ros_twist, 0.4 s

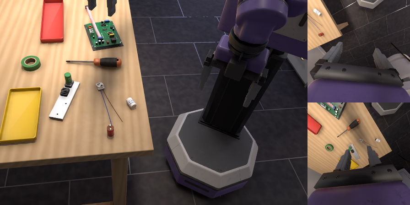R 357 -466 282, -1 -1 -100, -5 100 -1, 50. L 483 -71 272, 0 0 -100, 0 100 0, 94. Camera 942 -84 711, -61 -20 -77, -41 91 9

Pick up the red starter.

right_twist: {linear: {x: 0.175, y: 0.125, z: -0.139}, angular: {x: -0.13, y: 0.19, z: 0.93}}
right_gripper: {position: 0.046}
left_twist: {linear: {x: 0.000, y: 0.000, z: 0.000}, angular: {x: 0.00, y: 0.00, z: 0.00}}
left_gripper: {position: 0.094}
